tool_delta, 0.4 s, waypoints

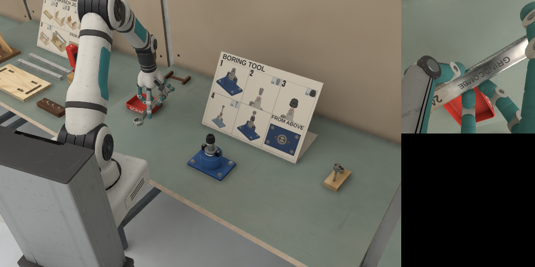R -230 935 1316, 1 100 -1, -92 1 40, 24, tips 0 -20 146, 89 -29 145, 13 16 146, -11 16 146, -100 -33 140. Base. Camera 1864, -3 64 76, 100 5 0

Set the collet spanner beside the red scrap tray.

R426606518500500517485t501511494i500500500m498490496r501491496l499500500 B500500500
